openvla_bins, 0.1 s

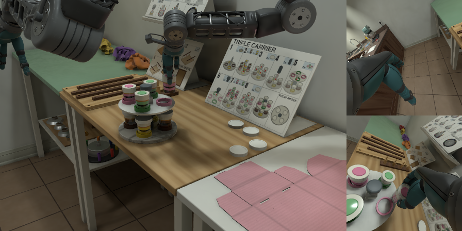R -14 -129 1199, 1 91 41, -8 -40 91, 40, tips 15 18 124, 24 73 125, 6 74 125, -10 43 56. L -459 -134 988, 1 92 40, 87 19 -46, 96, tips 15 12 123, 21 -106 124, 4 -106 125, -13 -107 122. Base. Camera 551, -1 -92 -40

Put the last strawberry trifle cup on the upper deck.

124 131 122 128 127 128 67 128 128 128 128 128 128 128 128 128 128 128 128 128 128 128 128 128 128 255 128 128 128 128 128 128 128 128 128 128 128 128 128 128 128
